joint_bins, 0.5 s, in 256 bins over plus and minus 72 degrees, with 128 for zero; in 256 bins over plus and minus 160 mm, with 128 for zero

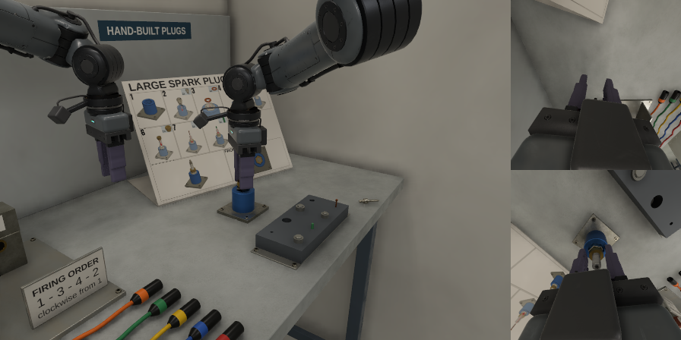R joints 11 13 -13 69 -52 -71 146, 439 -225 77, 0 0 -100, -100 -7 0, 35. L joints 33 7 -53 59 -68 -57 52, 441 40 112, 0 0 -100, -85 -52 0, 33. Torso joints 738. Base. Camera -300 -93 387, 91 -19 -36, -20 -98 1

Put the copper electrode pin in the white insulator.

125 123 141 138 115 116 131 94 128 128 128 128 128 128 128 89 128 128 128 128
